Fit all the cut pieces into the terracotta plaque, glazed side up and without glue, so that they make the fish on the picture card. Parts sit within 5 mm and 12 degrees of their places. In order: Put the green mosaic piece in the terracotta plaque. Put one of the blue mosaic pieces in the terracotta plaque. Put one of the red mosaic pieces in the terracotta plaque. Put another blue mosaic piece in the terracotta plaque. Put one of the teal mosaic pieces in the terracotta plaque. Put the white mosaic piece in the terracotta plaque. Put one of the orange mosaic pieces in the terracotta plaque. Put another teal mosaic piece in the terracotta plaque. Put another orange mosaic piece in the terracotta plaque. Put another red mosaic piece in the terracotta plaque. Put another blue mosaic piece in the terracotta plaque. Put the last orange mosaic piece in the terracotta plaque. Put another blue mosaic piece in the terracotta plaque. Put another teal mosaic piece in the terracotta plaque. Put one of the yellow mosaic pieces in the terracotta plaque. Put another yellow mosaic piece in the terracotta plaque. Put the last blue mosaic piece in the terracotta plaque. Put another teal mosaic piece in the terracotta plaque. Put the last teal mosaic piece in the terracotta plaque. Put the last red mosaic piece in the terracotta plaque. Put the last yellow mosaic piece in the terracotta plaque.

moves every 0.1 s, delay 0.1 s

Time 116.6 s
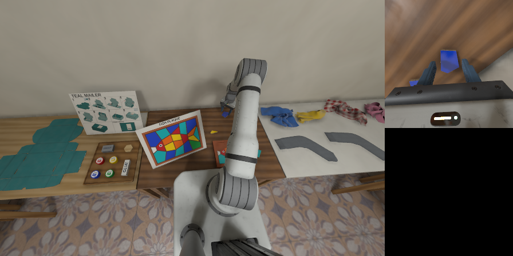C555 R571697420500600501421500561054e557571357

R500504499
R500510499500499500500
R500516499
R500517500
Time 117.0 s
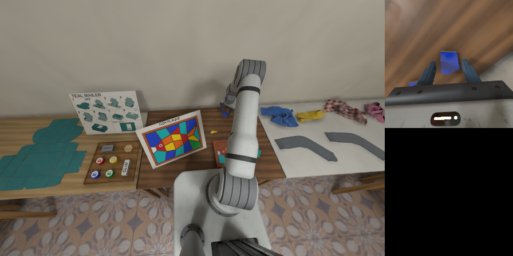C555 R571701420500600501420500561054e557574358

R500513500
R500507500
R500503500500500500485
hold
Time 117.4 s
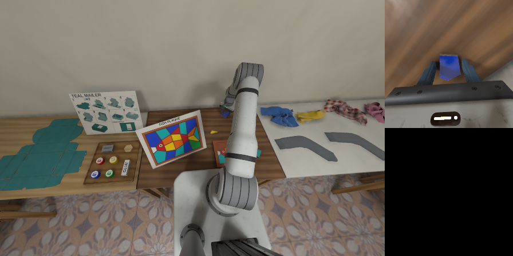C555 R571705420500600501420500561054e558576359

hold
R500500500
hold
hold
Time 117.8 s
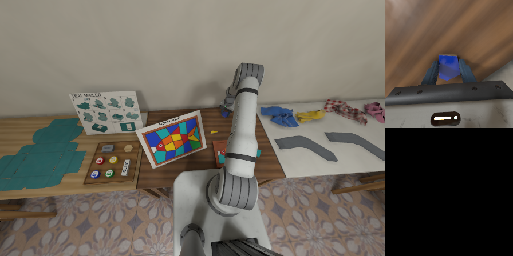C555 R571705420500600501420500561043e558577359

hold
R500500500500500500496
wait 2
R500492500
R500483500
R500475498500502500500
R499474494500505500500
R496477486500513500500
